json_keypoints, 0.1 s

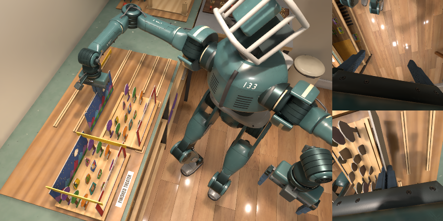R 408 -452 169, 0 -1 -100, 46 -89 0, 3. L 350 327 328, 0 0 -100, 0 100 0, 110. Base. Camera 754 224 1046, -45 -37 -81, -68 74 4
{"right": {"points": [408.0, -451.4, 289.2, 402.5, -442.0, 169.1, 412.9, -462.2, 169.2]}, "left": {"points": [350.0, 326.8, 447.6, 349.8, 391.7, 327.6, 350.0, 261.7, 327.6]}, "base": [0.0, 0.0, 0.000]}

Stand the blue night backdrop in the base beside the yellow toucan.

{"right": {"points": [388.5, -412.1, 287.2, 383.1, -403.3, 167.2, 392.3, -421.1, 167.2]}, "left": {"points": [350.0, 326.8, 447.5, 349.9, 391.8, 327.5, 350.1, 261.8, 327.6]}, "base": [0.1, 0.0, 0.000]}
